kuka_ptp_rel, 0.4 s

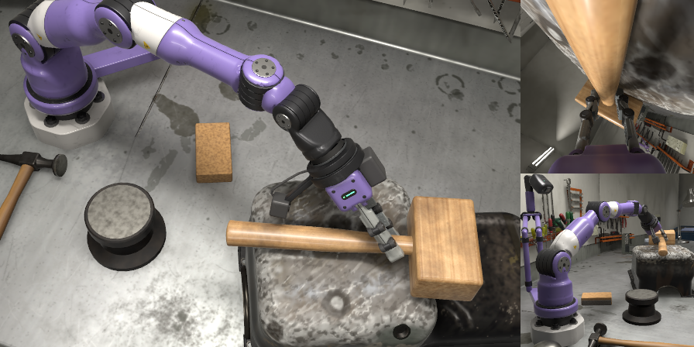R joints -31 51 46 4 34 -40, 527 295 1100, 69 34 -64, -71 50 -50, 23. Camera 733 -14 1732, -48 27 -83, 44 90 4

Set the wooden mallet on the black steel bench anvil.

PTP_REL {A1 6.12, A2 -6.74, A3 11.66, A4 -14.56, A5 -4.51, A6 -3.06}
GRIP(0.1)
